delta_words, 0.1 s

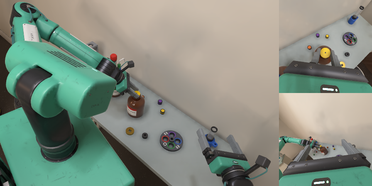R 277 607 398, -12 9 99, 93 36 8, 110. L 32 817 770, 67 74 5, 7 0 -100, 34. Base. Camera 1768, 4 73 68, 100 -6 0

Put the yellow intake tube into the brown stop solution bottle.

R right 0 tipaway 0 L down 8 tipaway 0 close 10 B500500500
